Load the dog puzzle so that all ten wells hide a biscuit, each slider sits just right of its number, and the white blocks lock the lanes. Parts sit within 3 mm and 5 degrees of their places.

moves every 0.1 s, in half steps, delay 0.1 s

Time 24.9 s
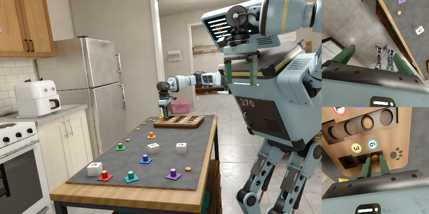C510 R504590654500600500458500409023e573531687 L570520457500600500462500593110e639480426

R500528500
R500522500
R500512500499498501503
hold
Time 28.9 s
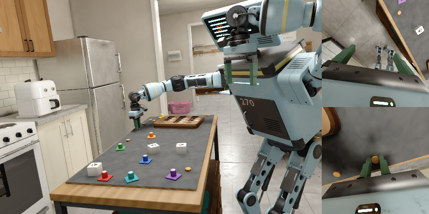C510 R455600635500600500459500409023e529531649 L570520457500600500462500593110e639480426

R520444506
R551442514
R579452522
R599470528
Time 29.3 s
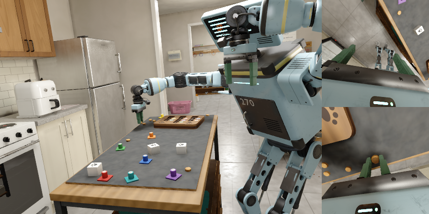C510 R463588637500600501459500409023e534527657 L569520457500600500462500593110e639480426

R608486531499500499500
R612496532
R613500531
R612500529
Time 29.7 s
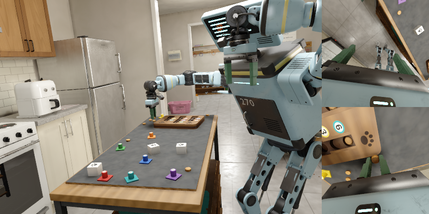C510 R485585643499600500459500409023e552527676 L570520457500600500462500593110e639480426

R612502532
R612502532e602524545 Le500502500
R610502531e606532538
R603506527
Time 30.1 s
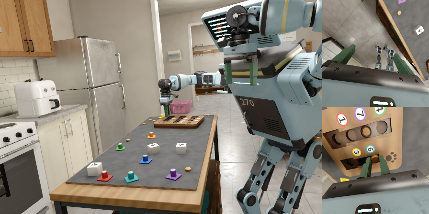C510 R509585650499600500459500409023e573531688 L570520457500600500462500593110e639480426

R592510527
R568516520
R544520513
R523516506
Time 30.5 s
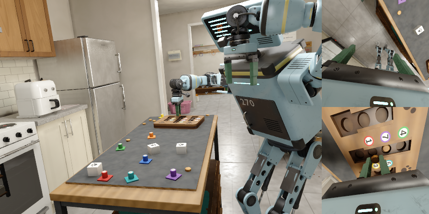C510 R526588655499600500459500409023e593535692 L570520457500600500462500593110e639480426

hold
hold
hold
R500510500
R501522501
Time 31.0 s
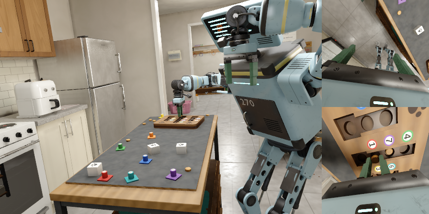C510 R528589655500600500459500409023e595535692 L570520457500600500462500593110e639480426

R501528501
R501528499e503508497
R500520497e500506500
R500512500500500500506
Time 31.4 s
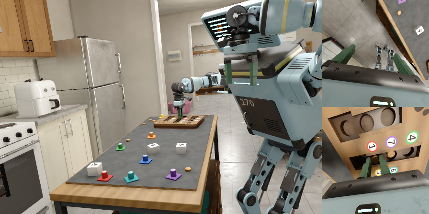C510 R529594655500600500459500409023e596535692 L570520457500600500462500593110e639480426

hold
hold
hold
R500498500
R500482500
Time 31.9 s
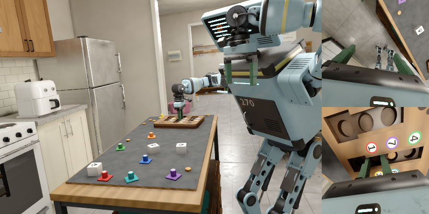C510 R528596655500600500459500409029e595535692 L570520457500600500462500593110e639480426

R497468500
R476464504
R451470510
R424480517
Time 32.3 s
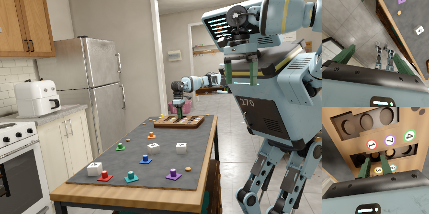C510 R527591656500600500459500409029e594535692 L570520457500600500462500593110e639480426

R402488521500500500509
R393496523
R393500523
R394500524
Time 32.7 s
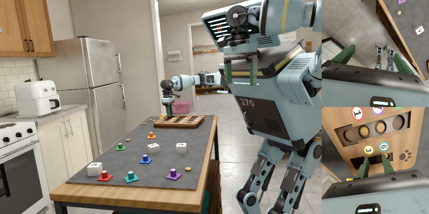C510 R507588660500600500459500409038e578531689 L570520457500600500462500593110e639480426

R393500526
R391502524
R393502523e408484445
R401502523e415484438
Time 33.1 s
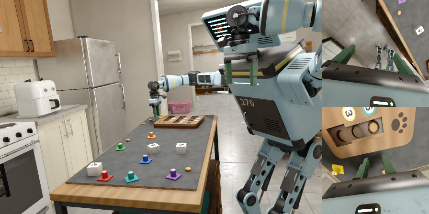C510 R484588665501600499459500409038e559529681 L570520457500600500462500593110e639480426

R412500520
R434506516
R453506510
R476504507
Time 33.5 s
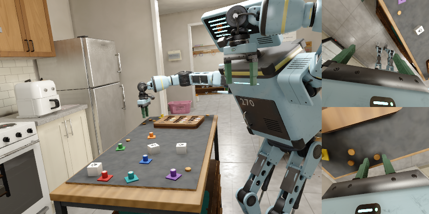C510 R467588668500600499459499409038e542527667 L570520457500600500462500593110e639480426

hold
hold
hold
R500518503
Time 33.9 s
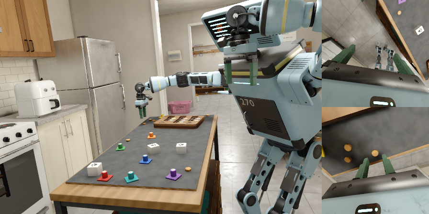C510 R463589669500600500459500409038e539527664 L570520457500600500462500593110e639480426

R499534504
R500548503
R500550500
R500538500
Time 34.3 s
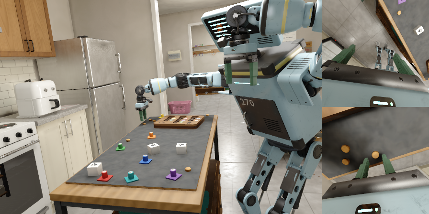C510 R463595670500600500459500409038e539529663 L570520457500600500462500593110e639480426

R500520500
R500508500
hold
hold
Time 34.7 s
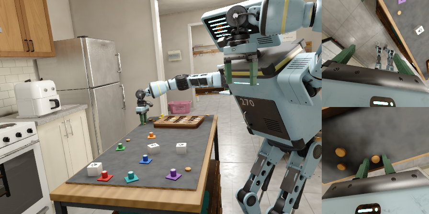C510 R463600670500600500459500409038e538532662 L570520457500600500462500593110e639480426

R500500500500500500482
hold
hold
hold
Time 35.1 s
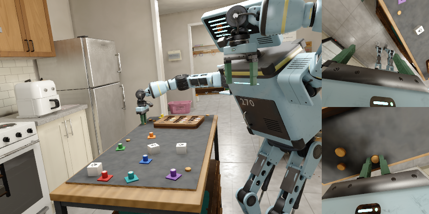C510 R463600670500600500459500409023e538532662 L570520457500600500462500593110e639480426

R500498500
R500492500
R501482499
R507462499
R520446500
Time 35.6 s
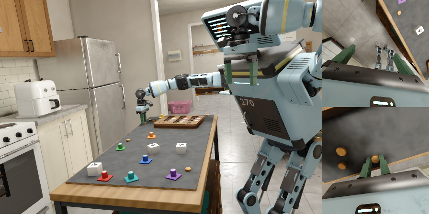C510 R463599670500600500459500409023e538531663 L570520457500600500462500593110e639480426

R544446498
R568454497
R586468496
R599484494
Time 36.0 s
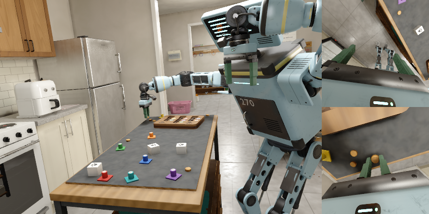C510 R472588669500600500459500409023e548527673 L570520457500600500462500593110e639480426

R607496494
R609498493
R609500493e596522539
R607500494e595526532
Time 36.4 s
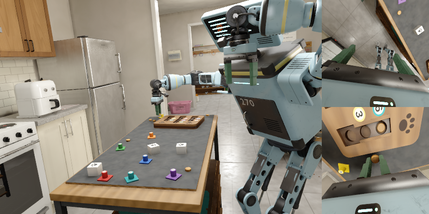C510 R494586668499600500459500409023e569530686 L570520457500600500462500593110e639480426

R607502494e595528524
R607502494e596524520
R600506493e593518514
R593510494e586518507
